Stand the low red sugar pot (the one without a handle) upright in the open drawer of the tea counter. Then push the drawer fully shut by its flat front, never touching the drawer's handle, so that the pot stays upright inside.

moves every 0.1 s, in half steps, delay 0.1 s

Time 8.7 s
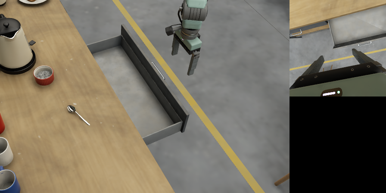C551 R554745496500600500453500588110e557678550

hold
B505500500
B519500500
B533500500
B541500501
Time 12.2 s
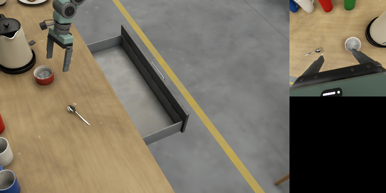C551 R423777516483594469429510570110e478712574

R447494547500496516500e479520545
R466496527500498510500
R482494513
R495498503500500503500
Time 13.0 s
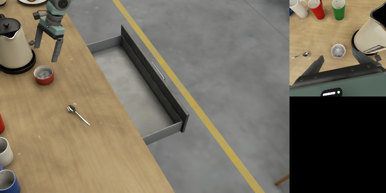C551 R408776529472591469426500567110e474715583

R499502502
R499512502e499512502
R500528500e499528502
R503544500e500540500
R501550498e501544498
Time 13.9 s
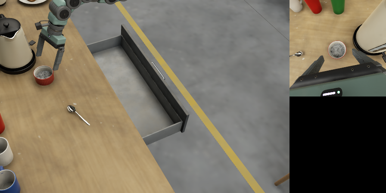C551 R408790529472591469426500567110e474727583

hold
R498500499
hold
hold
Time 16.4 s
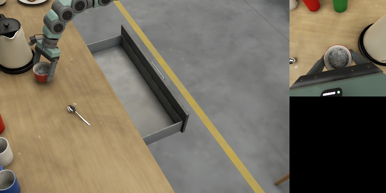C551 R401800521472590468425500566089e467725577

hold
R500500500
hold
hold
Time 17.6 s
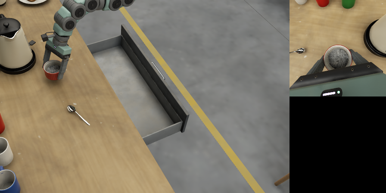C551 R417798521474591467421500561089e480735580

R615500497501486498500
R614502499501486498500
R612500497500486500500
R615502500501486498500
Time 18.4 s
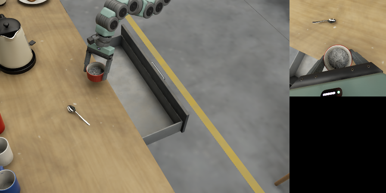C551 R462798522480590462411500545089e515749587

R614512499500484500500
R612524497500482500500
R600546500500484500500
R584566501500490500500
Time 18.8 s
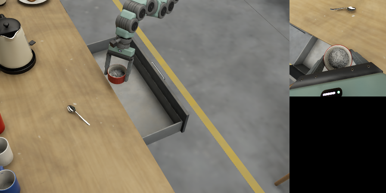C551 R490801522486591460406500533089e531752592

R561584500
R540598501498498499500
R520608503
R507608503
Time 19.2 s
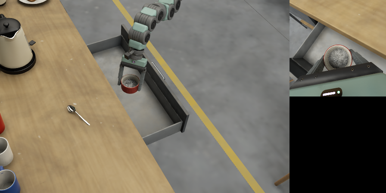C551 R504818521488591460404500529089e540759598

R500606503
R499602504
R501582506
R499560504
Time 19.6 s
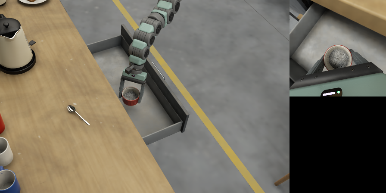C551 R504842521488591459404500529089e540766599

R497544500
R498534499500500500521
R498516499
hold
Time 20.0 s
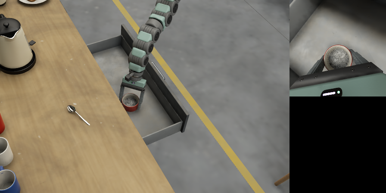C551 R505853521488590459404500528089e538769598

hold
hold
hold
hold
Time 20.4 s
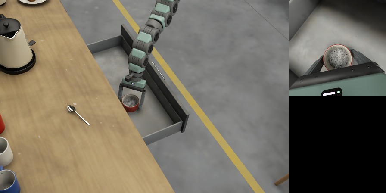C551 R504854522488591459404500528106e538769598

hold
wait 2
R500470500
R500438500500502500484
R507412501500506500500
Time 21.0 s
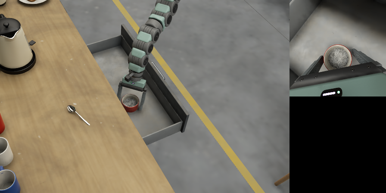C551 R504851522488591459404500529110e539769599

R511396499500512500460
R519392502502520501460
R529396505502526501460
R547408512500528500460
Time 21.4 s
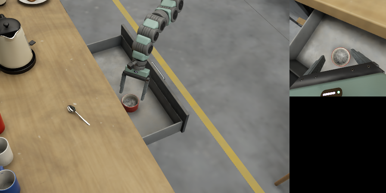C551 R507830522484590460407500537097e546763600

R562426522501532498460
R577456531503536500460
R587480536503538500460
R597494542500536500460
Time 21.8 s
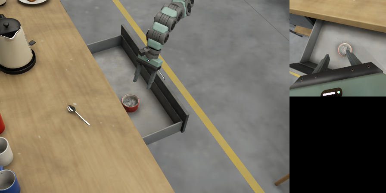C551 R520814526476590465418501557061e563756601

R602502543500534500460
R604506542502534501467
R602506538502534501466
R595514538500534500500
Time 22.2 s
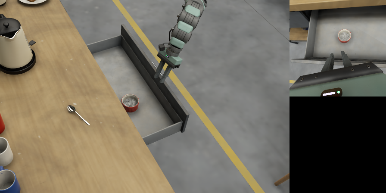C551 R541814535468591472435500576025e582751608

R579530535500530500500
R554562525501518498500
R525586510
R487576494
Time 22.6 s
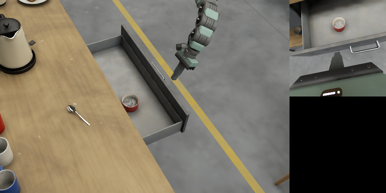C551 R558821542462590479452500588000e592750612

R459548480500500497500
R450522473
R453508475
R444500471
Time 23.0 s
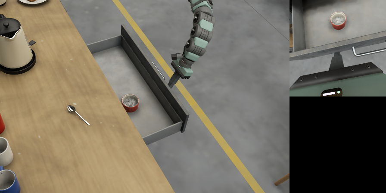C551 R552833539462591480453499588000e587756607

R499504502500500500510
R497502500500500500505
R500500500
hold
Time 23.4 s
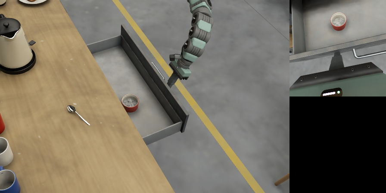C551 R552833538463591480453500588000e586756607

hold
hold
R497500498
R494500495
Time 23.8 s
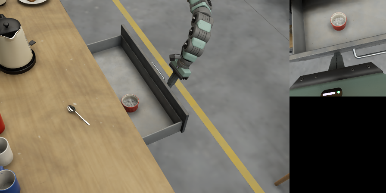C551 R552833538463591480452500588000e586756607

R493500497
R489500494
R486500492
R486500492
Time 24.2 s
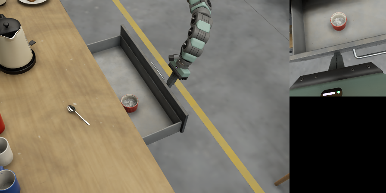C551 R550833538463591480452500588000e585756606

R485500493
R485500493
R483500492
R486500492
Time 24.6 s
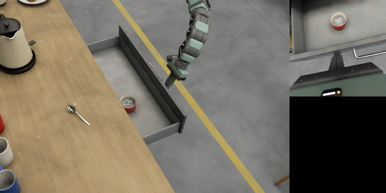C551 R548833537463591480452500588000e584756605

hold
hold
hold
R482498491
R467498481
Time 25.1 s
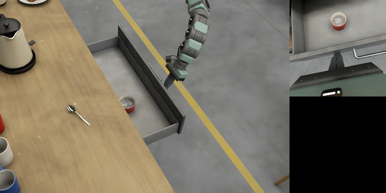C551 R547833536463591480452500588000e583756604

R444498471
R432498463
R424496460
R420496456
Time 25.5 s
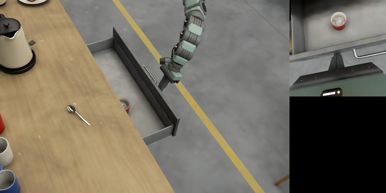C551 R538833531463591481452500588000e578758599

R415496455
R415496455
R417494457
R418494455
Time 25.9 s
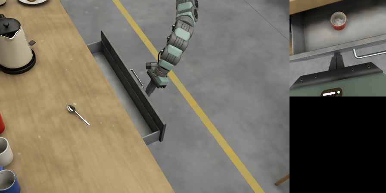C551 R522833522464591481453500588000e566759589

R418494455
R418494455
R427494460
R435494466
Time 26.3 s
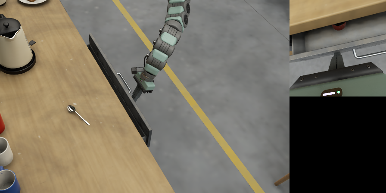C551 R506833514464591481452499588000e553758578

R444496471
R452496474
R464496481
R471496485
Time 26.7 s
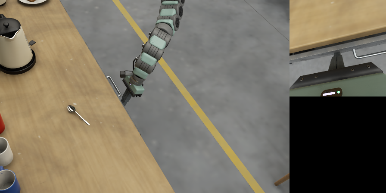C551 R494833508463591481452500588000e543756572

R477496487
R480498489
R491500495
hold
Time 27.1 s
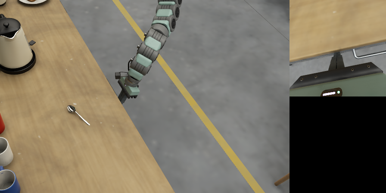C551 R490833505463591480452500588000e539755569

hold
hold
R511500506
R532498518499500502538
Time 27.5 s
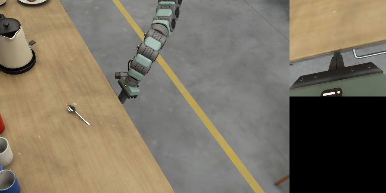C551 R490833505463591480452500588000e539755569

R560496530
R573490537502500501540
R574484539502500501540
R571486539502500501540
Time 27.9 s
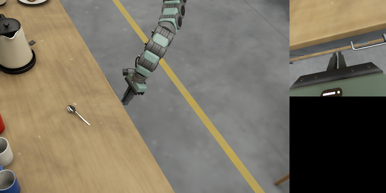C551 R500831510463591480452500588012e549757576

R556486529500502500540
R544492525500502500540
R523494513502500501540
R509500505502500501540
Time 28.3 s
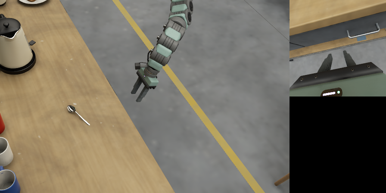C551 R512828517463591480453500588048e560757583

R500500500502500501540
R502502501501500498540
R500500500500500500535
R500500500500500500500
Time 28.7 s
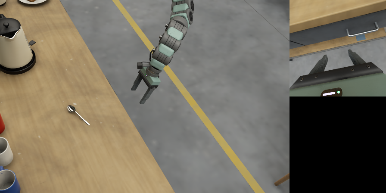C551 R513828518463591480453500588084e561757584

hold
hold
hold
hold
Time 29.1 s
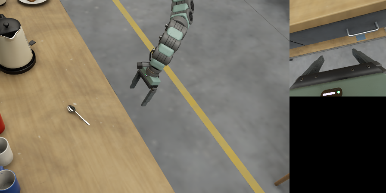C551 R513828518463591480453500588110e561757584

hold
hold
hold
hold
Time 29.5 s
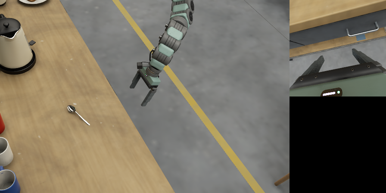C551 R513828518463591480453500588110e561757584

hold
hold
hold
hold
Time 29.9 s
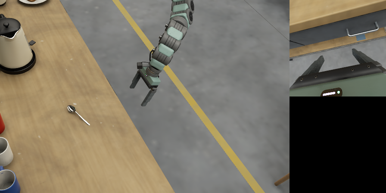C551 R513828518463591480453500588110e561757584

done
